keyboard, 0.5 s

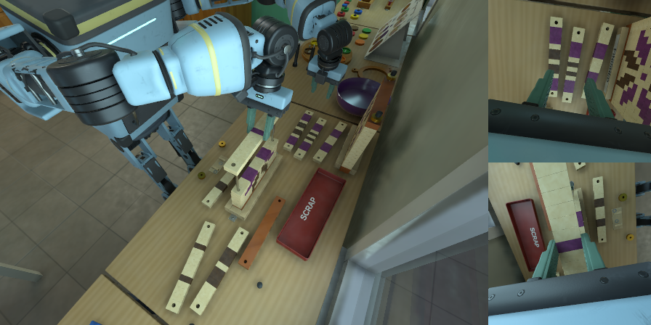R 28 408 388, -10 98 -17, -86 0 52, 35. L 269 509 677, 12 98 16, 79 1 -61, 48. Base. Camera 733, -2 81 58, 100 2 0

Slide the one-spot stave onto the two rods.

R> d1 f10 w33 i1 x10
